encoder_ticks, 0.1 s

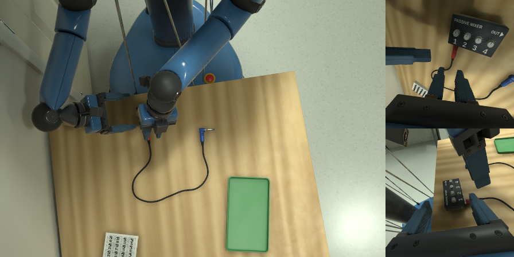R joints 14 -9 100 53 -110 76, 340 -110 90, -14 81 -57, 98 18 0, 78. L joints -40 -6 111 -3 -80 53, 401 -42 92, 36 -24 -90, -17 94 -31, 24. Torso joints 768. Base. Camera 583 78 1354, -15 -1 -99, 3 100 -1
2210,1950,3186,2649,791,2918,78,1590,1981,3309,2016,1140,2652,24,768,0,0,2048

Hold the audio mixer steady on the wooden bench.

2210,1949,3204,2654,781,2933,78,1590,1983,3324,2016,1123,2652,24,743,0,0,2048
